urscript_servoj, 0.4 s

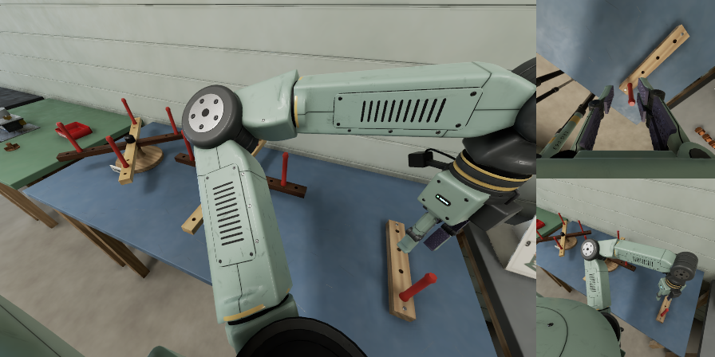R joints -46 116 58 124 51 100 -131, 505 -141 193, 0 1 -100, 68 -73 0, 38. Torso joints 587. Base. Head 23 42. Camera 233 33 503, 68 29 -67, 39 -92 0
servoj([-0.8063, 2.0160, 1.0061, 2.1557, 0.8853, 1.7432, -2.2919])
rq_move(174)
set_torso([0.587])
set_base([0.000, 0.000, 0.0000])
set_head([0.4001, 0.7344])

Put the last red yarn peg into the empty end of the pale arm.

servoj([-0.6446, 1.9162, 1.1353, 2.3003, 1.0279, 1.6377, -2.4025])
set_base([0.000, 0.000, 0.0001])
